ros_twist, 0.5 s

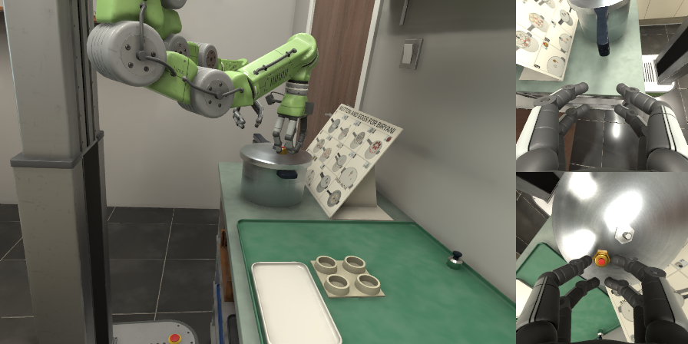R 441 29 169, -1 0 -100, 69 72 -1, 27, tips 18 -22 147, 18 21 146, -18 11 143, -18 -12 143. L 403 443 152, 12 -66 -74, -99 -2 -14, 40, tips 18 28 147, 18 -28 147, -18 -28 146, -18 28 146. Base. Camera 163 -843 409, 21 92 -33, 98 -19 10

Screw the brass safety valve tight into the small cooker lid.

right_twist: {linear: {x: 0.005, y: 0.034, z: -0.003}, angular: {x: 0.01, y: 0.00, z: 2.07}}
right_gripper: {position: 0.026}
right_thumb: {thumb_x: 0.002, thumb_y: 0.003, thumb_z: 0.000}
right_index: {index_x: 0.000, index_y: -0.003, index_z: 0.000}
right_middle: {middle_x: 0.000, middle_y: 0.012, middle_z: 0.005}
right_ring: {ring_x: 0.000, ring_y: -0.009, ring_z: 0.006}
left_twist: {linear: {x: 0.000, y: 0.000, z: 0.000}, angular: {x: 0.00, y: 0.00, z: 0.00}}
left_gripper: {position: 0.040}
left_thumb: {thumb_x: 0.000, thumb_y: 0.000, thumb_z: 0.000}
left_index: {index_x: 0.000, index_y: 0.000, index_z: 0.000}
left_middle: {middle_x: 0.000, middle_y: 0.000, middle_z: 0.000}
left_ring: {ring_x: 0.000, ring_y: 0.000, ring_z: 0.000}
cmd_vel: {linear: {x: 0.000, y: 0.000}, angular: {z: 0.000}}
